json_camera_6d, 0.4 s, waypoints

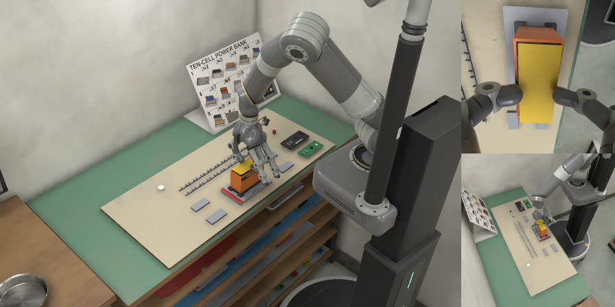R 58 41 1783, -2 84 54, 71 39 -59, 33, tips 0 -30 158, 30 107 170, 0 27 160, -30 108 169. Base. Camera 1278, 0 -77 -63
{"arm": {"position": [0.058, 0.041, 1.783], "rotation": [0.707, -0.376, 0.599, 0.707, 0.394, -0.587], "gripper": 0.033, "thumb": [0.000, -0.030, 0.158], "index": [0.030, 0.107, 0.170], "middle": [0.000, 0.027, 0.160], "ring": [-0.030, 0.108, 0.169]}, "base": [0.000, 0.000, 0.000]}

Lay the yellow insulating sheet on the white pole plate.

{"arm": {"position": [0.056, 0.042, 1.785], "rotation": [0.707, -0.376, 0.599, 0.707, 0.395, -0.586], "gripper": 0.019, "thumb": [0.000, -0.027, 0.157], "index": [0.030, 0.107, 0.170], "middle": [0.000, 0.024, 0.159], "ring": [-0.030, 0.109, 0.169]}, "base": [0.001, 0.000, 0.000]}
